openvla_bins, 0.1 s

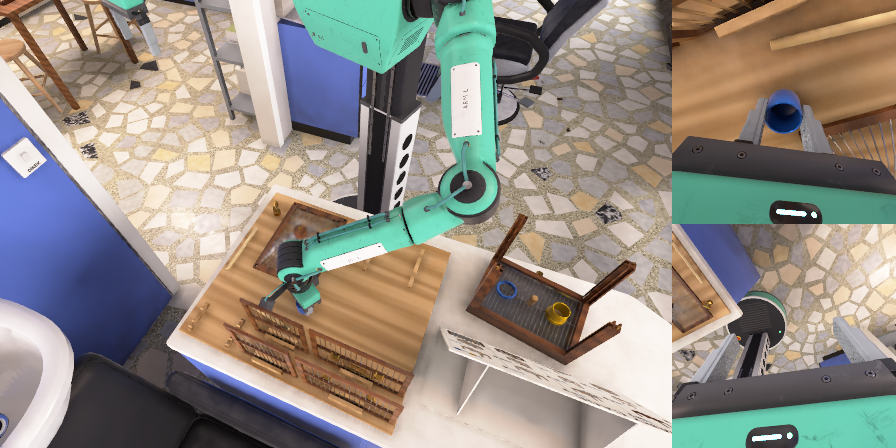R -467 -437 899, 2 59 81, -76 -51 39, 110. L -82 202 954, 3 59 81, -59 -64 49, 38. Base. Camera 930, -2 -59 -81

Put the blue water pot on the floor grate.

128 128 128 128 128 128 255 131 123 122 128 128 128 78 128 128 128
